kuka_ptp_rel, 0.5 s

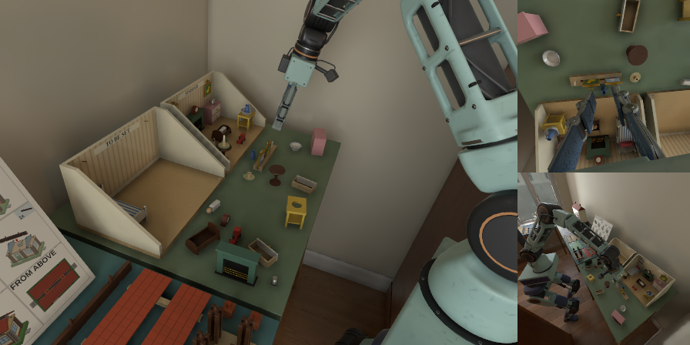R joints 12 43 -28 80 35 60 -82, 581 -250 149, 17 12 -98, -53 85 1, 31. Torso joints 319. Base. Camera 103 436 557, 50 -65 -58, -74 -66 10

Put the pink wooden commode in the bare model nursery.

PTP_REL {A1 15.01, A2 7.05, A3 1.42, A4 -11.96, A5 2.54, A6 7.00, A7 -12.31}
GRIP(92.0)
